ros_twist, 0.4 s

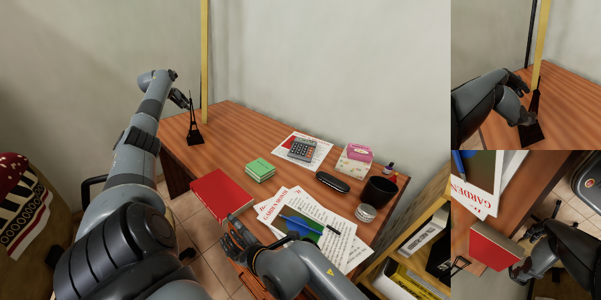R 321 303 26, 8 100 0, 0 0 -100, 73, tips 17 2 124, 28 91 125, 6 92 125, -17 92 121. L 498 846 211, 57 -24 -79, -39 -92 0, 46, tips 17 -15 124, 26 -77 125, 6 -78 124, -15 -78 121. Camera 106 68 542, 52 63 -58, 77 -63 0

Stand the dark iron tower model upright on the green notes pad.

right_twist: {linear: {x: 0.000, y: 0.000, z: 0.000}, angular: {x: 0.00, y: 0.00, z: 0.00}}
right_gripper: {position: 0.073}
right_thumb: {thumb_x: 0.000, thumb_y: 0.000, thumb_z: 0.000}
right_index: {index_x: 0.000, index_y: 0.000, index_z: 0.000}
right_middle: {middle_x: 0.000, middle_y: 0.000, middle_z: 0.000}
right_ring: {ring_x: 0.000, ring_y: 0.000, ring_z: 0.000}
left_twist: {linear: {x: 0.054, y: -0.023, z: -0.075}, angular: {x: 0.00, y: 0.00, z: -0.02}}
left_gripper: {position: 0.009}
left_thumb: {thumb_x: 0.000, thumb_y: -0.029, thumb_z: 0.000}
left_index: {index_x: -0.004, index_y: 0.024, index_z: 0.000}
left_middle: {middle_x: 0.000, middle_y: 0.026, middle_z: 0.000}
left_ring: {ring_x: 0.003, ring_y: 0.023, ring_z: 0.000}
